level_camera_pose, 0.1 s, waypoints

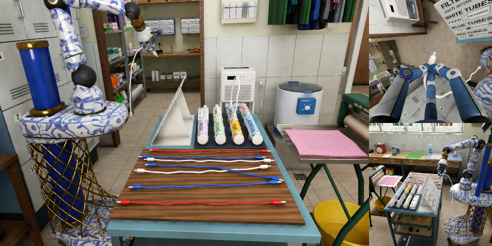R -186 127 1422, 21 75 63, -66 59 -47, 0, tips 0 -8 148, 5 3 146, -8 6 148. Base. Camera 1345, -1 37 93, 100 4 0
R454532606521575563434559453000t500500500i500500500m500500500 B500500500

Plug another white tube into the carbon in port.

R453532605521575563434558453000t500508496i493496496m509493494 B500513501
